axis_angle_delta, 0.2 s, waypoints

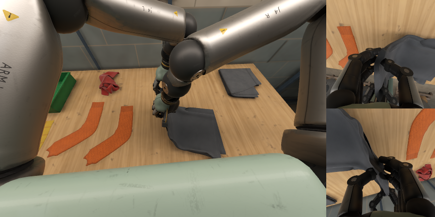R 385 -27 190, 22 14 -96, 11 98 17, 4, tips 0 -8 142, 23 5 144, 0 14 147, -23 8 145. L 505 -34 191, -8 19 -98, -11 -98 -18, 2, tips 0 6 141, 23 -5 144, 0 -14 147, -23 -7 144. Base. Head -5 57. Camera 125 -7 620, 54 -5 -84, -9 -100 0

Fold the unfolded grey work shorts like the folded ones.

right position: -0.1 0.0 0.0; gripper: 0.0; thumb: 0.0 1.2 -0.6; index: 0.0 -0.3 -0.1; middle: 0.0 -1.2 -0.4; ring: 0.0 -0.6 -0.3
left position: 0.1 0.0 0.1; rotation: -0.36 -0.91 0.22 0.1; gripper: 0.1; thumb: 0.0 -1.1 -0.5; index: 0.0 0.3 -0.2; middle: 0.0 1.1 -0.4; ring: 0.0 0.3 -0.2
base: 0.0 0.0 0.0
head: 0.1 0.0
